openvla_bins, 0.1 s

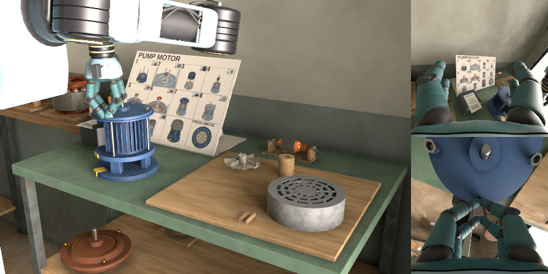R -242 -63 1090, 1 94 33, 99 4 -15, 0, tips 19 -6 130, 19 6 130, -19 5 130, -19 -5 130. L -515 -356 1290, 93 -6 35, 35 -2 -94, 112, tips 19 66 131, 19 -66 131, -19 -66 131, -19 66 131. Base. Camera 472, -1 -95 -32

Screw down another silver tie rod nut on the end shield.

128 128 128 128 128 128 0 128 129 127 128 127 127 128 127 127 128 129 127 128 128 128 128 128 128 255 128 128 128 128 128 128 128 128 128 128 128 128 128 128 128
